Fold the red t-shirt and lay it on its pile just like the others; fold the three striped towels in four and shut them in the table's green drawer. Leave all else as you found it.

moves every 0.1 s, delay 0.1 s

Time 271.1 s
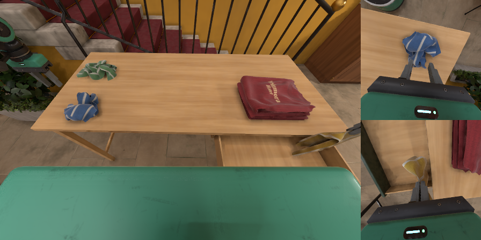C558 R670608304500600500503500600003e658555212 L357592356500600501400500501041e340545264 E500557

hold
hold
hold
hold
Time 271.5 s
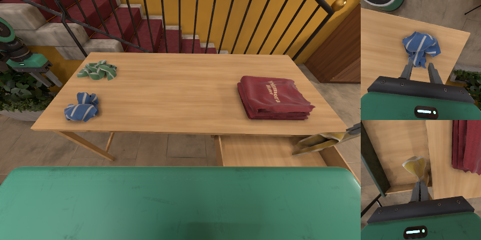C558 R670608304500600500503500600003e658555212 L357592356500600501400500501041e340545264 E500557

hold
hold
hold
hold
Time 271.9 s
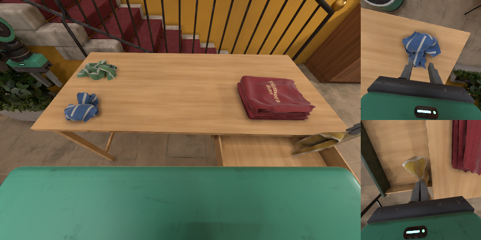C558 R670608304500600500503500600003e658555212 L357592356500600501400500501041e340545264 E500557

hold
hold
hold
hold
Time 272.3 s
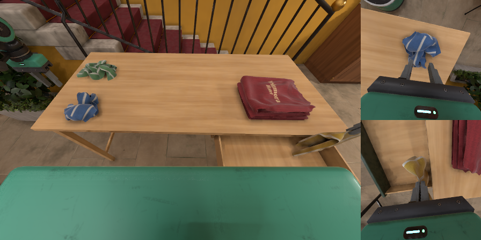C558 R670608304500600500503500600003e658555212 L357592356500600501400500501041e340545264 E500557

hold
hold
hold
hold
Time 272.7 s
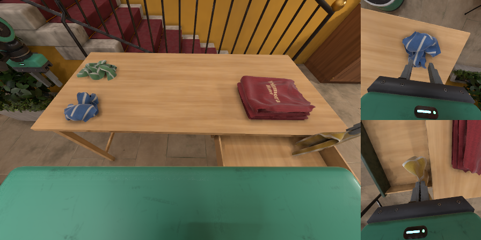C558 R670608304500600500503500600003e658555212 L357592356500600501400500501041e340545264 E500557

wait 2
R499506498
R500513497
R500516496e499504499
R500516495e500502498
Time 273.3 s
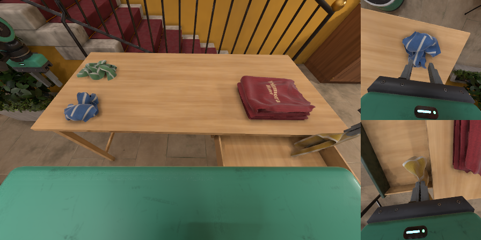C558 R670612304500600500503500600003e658555211 L357592356500600501400500501041e340545264 E500557

R500516490499500500500e498501495
R499515484498500500500e498499492
R499515482498501500500e497498490
R499516482498501500500e497500490
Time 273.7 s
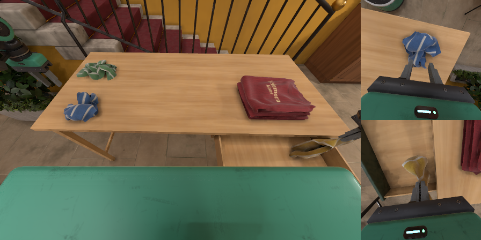C558 R669618300500600498503502600003e657555209 L357592356500600501400500501041e340545264 E500557

R499515482498500500500
R499515482498500500500
R499514483498500500500
R500513484498500500500
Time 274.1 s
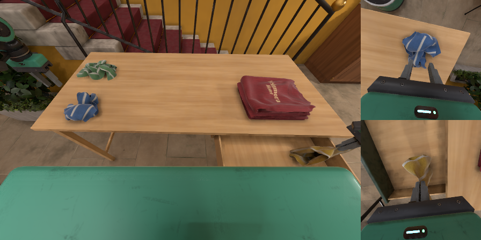C558 R669626293500600495503505600003e656554204 L357592356500600500400500501041e340545265 E500557

R500513485498500500500
R499513486
R499513485498500500500
R499513484
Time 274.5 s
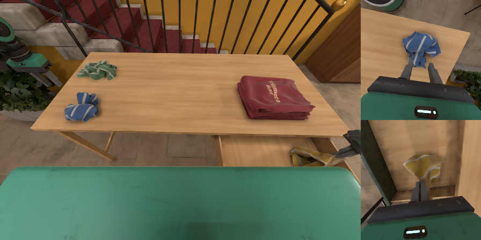C558 R669632286500600493503507600003e655553201 L357592356500600501400500501041e340545265 E500557

R499513485498500500500
R499514485
R500515484498500500500e499502495
R500515483498500500500
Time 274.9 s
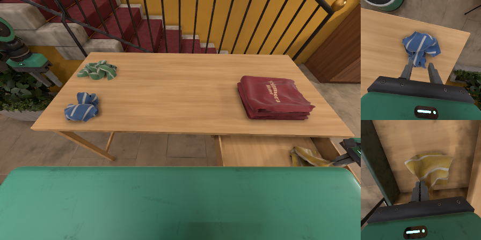C558 R669638280500599490503510599003e654552199 L357592356500600501400500501041e340545265 E500557

R500515484498500500500
R499516483498500500500
R499516483498500500500
R499516484498500500500
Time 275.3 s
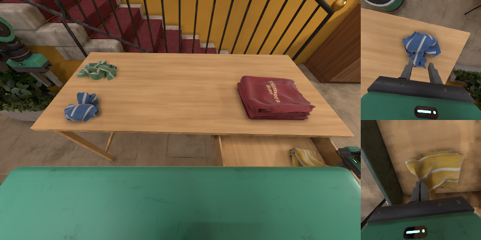C558 R668646273499599486503514599003e653552197 L357592356500600501400500501041e340545265 E500557

R499516484497500500500
R500515484
R500509490499500500500
hold
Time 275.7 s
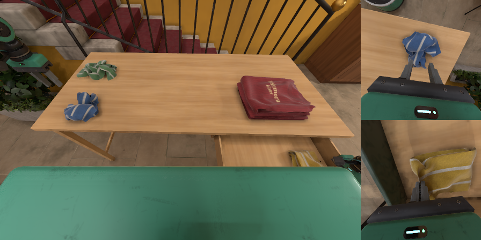C558 R668653267499599483503517599003e653552197 L357592356500600500400500501041e340545265 E500557

hold
hold
hold
R500487506501500500500e499503498
R500476513502500500500e498504496
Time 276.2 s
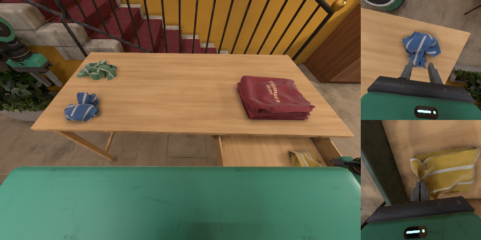C558 R668653266499598483503517598003e653551197 L357592356500600500400500501041e340545265 E500557

R500472515503500500500
R501472515503500500500
R501472515503500500500
R500472515503500500500
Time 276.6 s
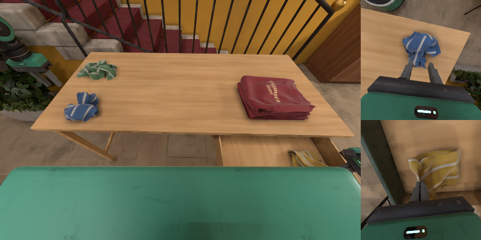C558 R669641273500599487503513599003e652552195 L357592356500600501400500501041e340545265 E500557

R500472515503500500500
R501472516503500500500e501504501
R501476517503500500500
R500480518503500500500
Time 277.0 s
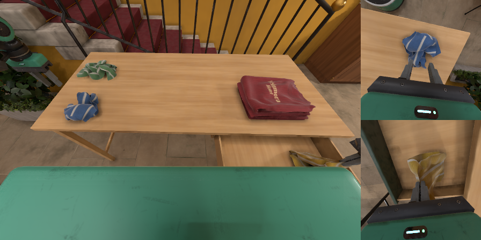C558 R669629280500600492503508600003e652552195 L357592356500600501400500501041e340545265 E500557

R500481519502500500500
R501481519503500500500
R500481519503500500500
R500481519503500500500
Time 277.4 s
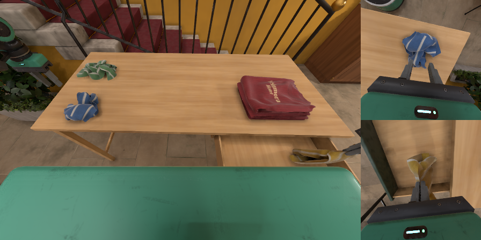C558 R669619290500600496503504600003e654553200 L357592356500600500400500501041e340545265 E500557

R500481520503500500500
R501482519503500500500
R501488515e504503512
R500494513e503503513
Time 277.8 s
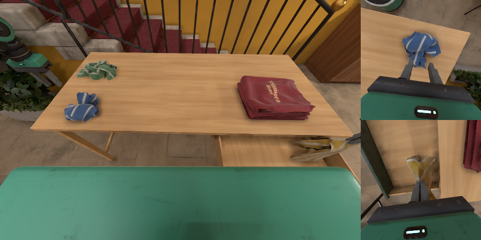C558 R670613297500600500503500600003e656553204 L357592356500600500400500501041e340545265 E500557

R499496512e503503513
R500496512
R500497511
R500497511
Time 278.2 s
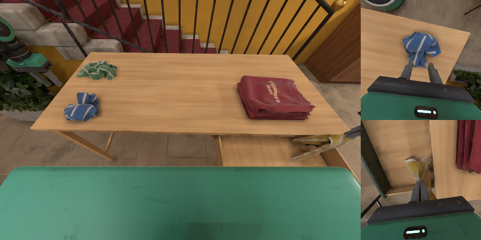C558 R670611303500600500503500600003e657554210 L357592356500600501400500501041e340545265 E500557

R500496512
R500496511
R499497506
hold
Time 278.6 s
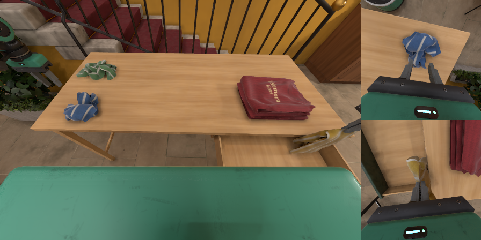C558 R669610308500600500503500600003e659554215 L357592356500600500400500501041e340545264 E500557

R500499499
hold
hold
hold
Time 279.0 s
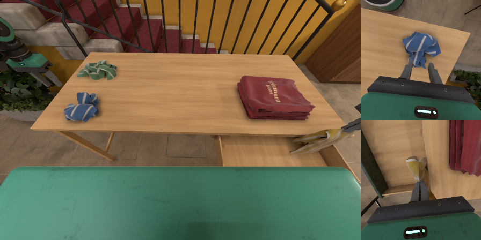C558 R670610308500600500503500600003e659554215 L357592356500600501400500501041e340545264 E500557

hold
hold
hold
hold
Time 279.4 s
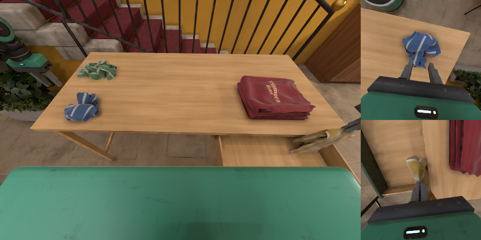C558 R670610308500600500503500600003e659554215 L357592356500600501400500501041e340545264 E500557

hold
hold
hold
hold
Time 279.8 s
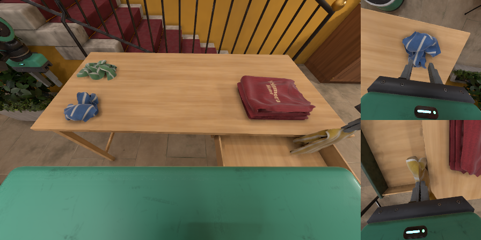C558 R670610308500600500503500600003e659554215 L357592356500600501400500501041e340545264 E500557

hold
hold
hold
hold
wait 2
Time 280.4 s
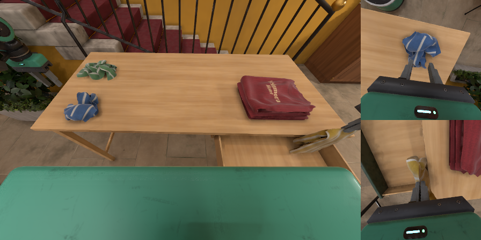C558 R670610308500600500503500600003e659554215 L357592356500600501400500501041e340545264 E500557

hold
hold
hold
R500498501
R500497504
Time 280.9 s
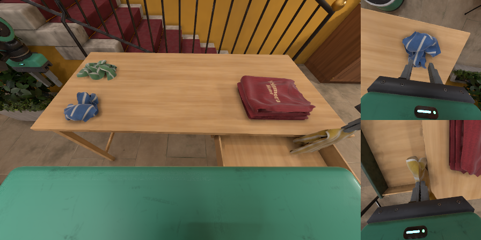C558 R670610308500600500503500600003e659554215 L357592356500600501400500501041e340545264 E500557

R500497505
R500498505
R500497505
R499497505
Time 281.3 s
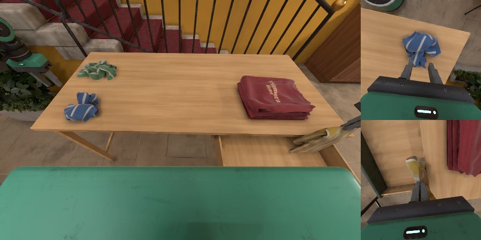C558 R670610310500600500503500600003e659554217 L357592356500600500400500501041e340545264 E500557

R499497504
R500498501
R500503481
R499510459
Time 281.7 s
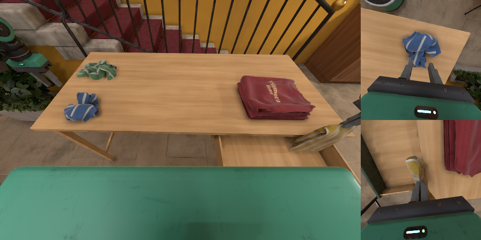C558 R670609311500600500503500600003e659554216 L357592356500600500400500501041e340545264 E500557

R499514448e490501455
R499517449498500500500e488501459
R498523452496500500500e488499466
R498527456496500500500e489498472
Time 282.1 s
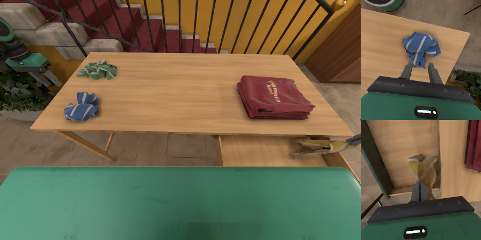C558 R669615293500600499503501600003e655553202 L357591356500600501400500501041e340545265 E500557

R499529459495501500500e490499476
R499529463495500500500
R499530466495500500500
R499530470496500500500
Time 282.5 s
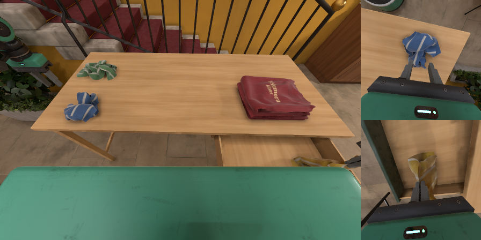C558 R669630274500600491503509600003e649552189 L357592356500600501400500501041e340545265 E500557

R499530473496500500500
R499529476495500500500e500500500
R499528479495500500500e501501501
R499527481496500500500e502502504
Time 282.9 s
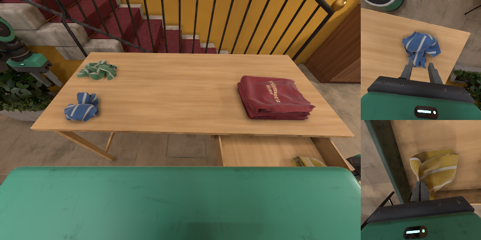C558 R668642264500599485503515599003e649551188 L357592356500600501400500501041e340545265 E500557

R499526482496500500500
R499524484496500500500
R499514490497500500500
R500504496
